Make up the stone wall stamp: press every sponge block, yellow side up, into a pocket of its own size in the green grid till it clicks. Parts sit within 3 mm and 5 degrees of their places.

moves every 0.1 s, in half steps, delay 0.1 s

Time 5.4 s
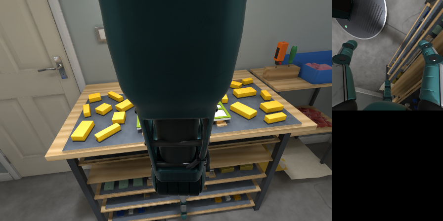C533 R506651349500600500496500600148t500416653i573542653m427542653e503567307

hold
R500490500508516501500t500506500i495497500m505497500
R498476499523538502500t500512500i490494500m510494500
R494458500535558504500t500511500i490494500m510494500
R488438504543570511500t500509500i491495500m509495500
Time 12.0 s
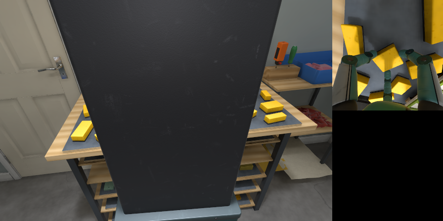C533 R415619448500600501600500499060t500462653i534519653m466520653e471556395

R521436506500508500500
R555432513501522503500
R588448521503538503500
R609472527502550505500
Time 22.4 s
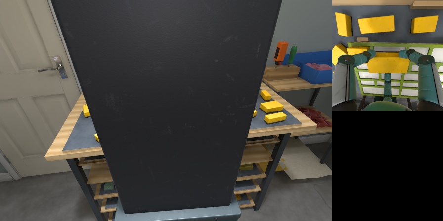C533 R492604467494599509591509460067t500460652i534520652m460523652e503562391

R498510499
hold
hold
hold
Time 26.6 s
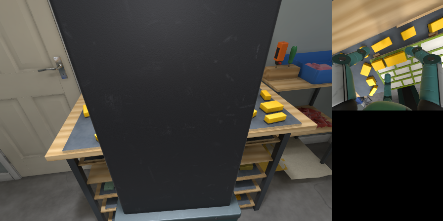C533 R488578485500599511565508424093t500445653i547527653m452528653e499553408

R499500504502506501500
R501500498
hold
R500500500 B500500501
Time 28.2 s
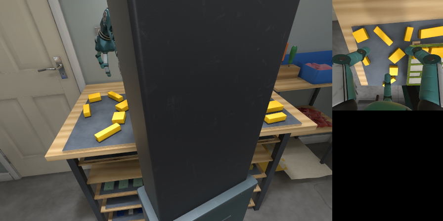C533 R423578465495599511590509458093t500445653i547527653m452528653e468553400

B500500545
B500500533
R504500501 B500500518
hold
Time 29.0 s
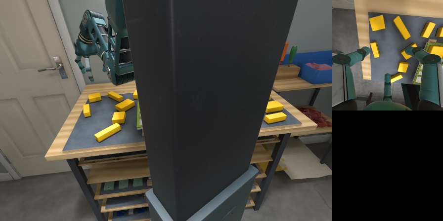C533 R411578457494599510594509468093t500445653i547527653m452528653e462553396

hold
R500502500
R500514500e500514500
R500530500e500530500
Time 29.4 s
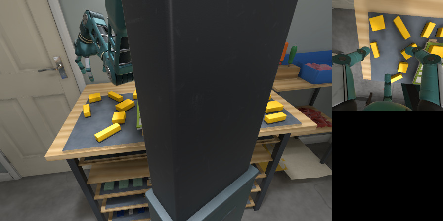C533 R411579457494599510594509468093t500445653i547527653m452528653e462554396

R500544500e501542498
R500552500e501544496
R500548500e501544498
R500542500e500542500
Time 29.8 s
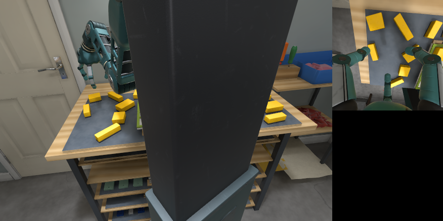C533 R411589457494599510594509468093t500445653i547527653m452528653e462564396

R500540500e500542500
R500540500e500542500
R500542500e500542500
R500538500e500540500
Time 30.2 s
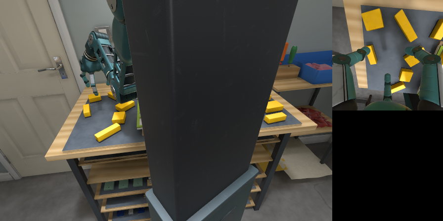C533 R411598457494599510594509468093t500445653i547527653m452528653e462573396

R500530500e499538504
Re499524504
R500502500
hold
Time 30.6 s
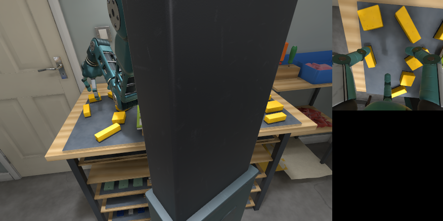C533 R411602457494599510594509468093t500445653i547527653m452528653e462578396

hold
hold
R481492523500508500500
R459482549499516502500
R441486570499526502500
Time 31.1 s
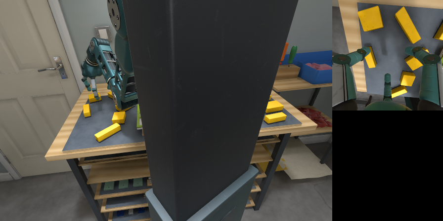C533 R408600460494599510593509464093t500445653i547527653m452528653e458574400

R431504579499534502500
R435528574501532503500
R448548560503522503500
R470552536504512501500
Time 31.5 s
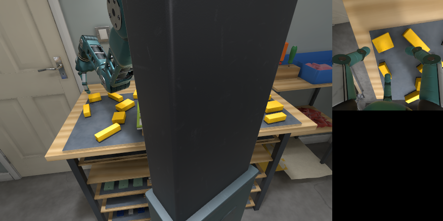C533 R395604476496599510583509445093t500445653i547527653m452528653e449561409

R488542515
R497524503
R500510500501500503500
hold
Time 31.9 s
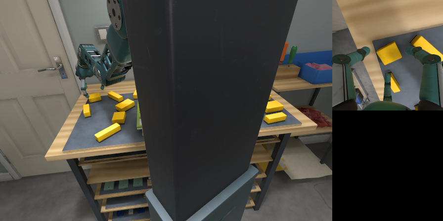C533 R392611479496599511581510442093t500445653i547527653m452528653e448560409

hold
hold
R501528503500502500500t500505500i496497500m504497500
R503554503500504500500t500511500i491495500m509495500
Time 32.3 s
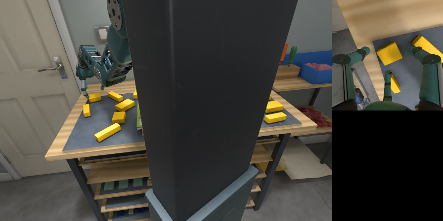C533 R392611479495599511581511442093t500445653i547527653m452528653e448560409

R504552501t500512500i490494500m510494500
R502530501t500512500i490494500m510494500
R500512500t500512500i489494500m511494500
Rt500513500i489494500m511494500
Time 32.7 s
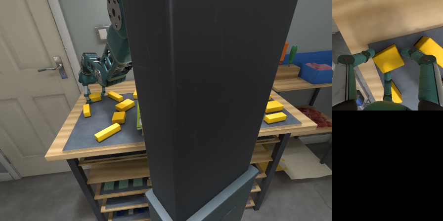C533 R393621479495599511580510441066t500460653i536521653m464521653e448560409

R500500500t500502499i498499499m502499499
Rt500504498i494496498m506496498
Rt500506497i492495497m509495497
R502494501
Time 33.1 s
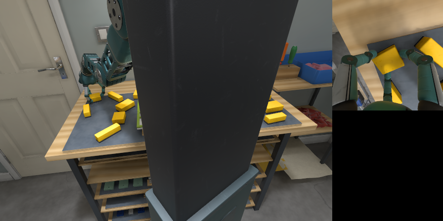C533 R392621479495599511580511441061t500462653i534520653m465520653e448560409

R515466499500502500500
R533436497
R567426492500502500500
R596432488500504500500
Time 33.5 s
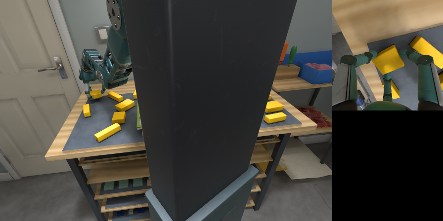C533 R397612479495599512579511440061t500463652i534519653m465520653e453565407

R617448489500504500500
R624462487500504500500
R628480487499504502500
R628490487
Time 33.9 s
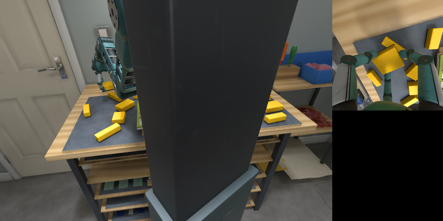C533 R422601477494599513577513438061t500463652i534519653m465520653e467575403

R630496488500504500500
R630500488500504500500
R630502488499504502500
R630500488499506502500
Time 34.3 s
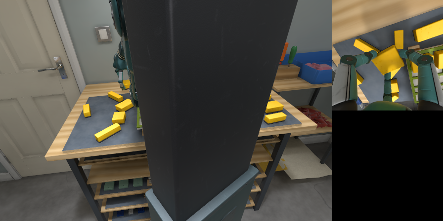C533 R450601474493599514575515436061t500463652i534519653m465520653e480581399

R628500487500508500500
R628500487500510500500
R628500487499510502500
R628500487499510502500
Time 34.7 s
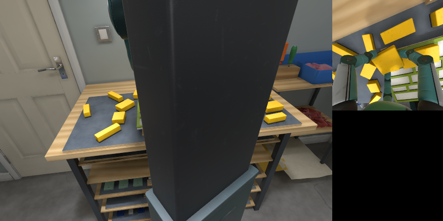C533 R477600471492599515571516431061t500463652i534519653m465520653e492583395

R628500487499512502500
R627502489499516504500
R619506488499516504500
R604514489499514502500
